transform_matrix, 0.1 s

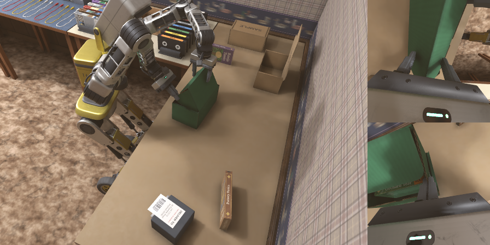R 345 -54 146, 72 -26 -64, -36 -93 -3, 2. L 436 61 196, -1 -1 -100, -95 32 1, 65. Base. Camera 512 -953 1009, -9 65 -75, 98 19 4
right matrix: 0.591 -0.357 0.724 0.345 -0.248 -0.934 -0.257 -0.054 0.768 -0.028 -0.640 0.146; gripper: 0.002
left matrix: -0.324 -0.946 -0.008 0.436 -0.946 0.324 -0.005 0.061 0.008 0.006 -1.000 0.196; gripper: 0.065
base: 0.000 0.000 0.000

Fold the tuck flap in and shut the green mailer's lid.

right matrix: 0.597 -0.355 0.719 0.345 -0.245 -0.935 -0.258 -0.053 0.764 -0.022 -0.645 0.145; gripper: 0.000
left matrix: -0.325 -0.946 -0.001 0.438 -0.946 0.325 -0.008 0.061 0.008 -0.002 -1.000 0.192; gripper: 0.064
